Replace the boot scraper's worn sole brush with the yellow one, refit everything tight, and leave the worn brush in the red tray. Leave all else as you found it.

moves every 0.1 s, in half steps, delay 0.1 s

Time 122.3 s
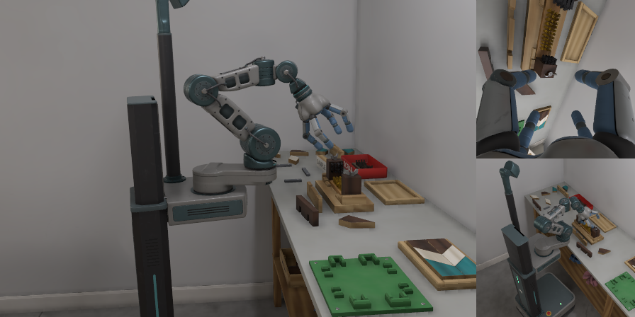C512 R574571642557582493572446456101t500440658i560500657m500560658r440500657e469529635

done
